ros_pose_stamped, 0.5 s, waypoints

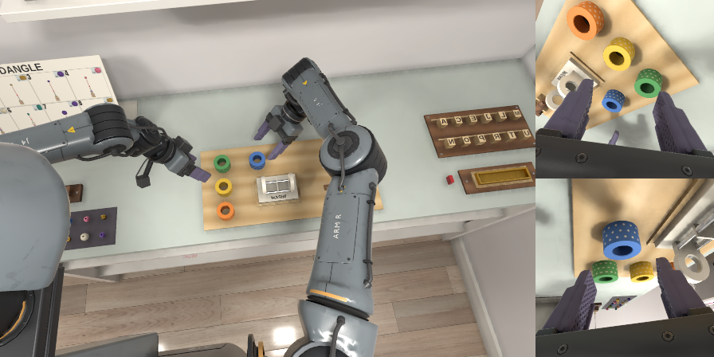R 576 -235 911, -28 58 -76, -90 -43 0, 66. L 502 -42 970, 0 -41 -91, 82 52 -23, 66. Base. Camera 139 -192 1752, 37 -4 -93, -12 -99 -1
right_pose: {position: {x: 0.5756, y: -0.2351, z: 0.9111}, orientation: {x: -0.794, y: 0.503, z: 0.290, w: 0.183}}
right_gripper: {position: 0.0660}
left_pose: {position: {x: 0.5020, y: -0.0416, z: 0.9704}, orientation: {x: 0.452, y: 0.867, z: -0.186, w: 0.097}}
left_gripper: {position: 0.0660}
base: {forward: 0.0000, left: 0.0000, turn_left: 0.000}

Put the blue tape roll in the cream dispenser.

right_pose: {position: {x: 0.5754, y: -0.2352, z: 0.9111}, orientation: {x: -0.794, y: 0.502, z: 0.290, w: 0.182}}
left_pose: {position: {x: 0.4882, y: -0.0486, z: 0.9145}, orientation: {x: 0.651, y: 0.682, z: -0.239, w: 0.232}}
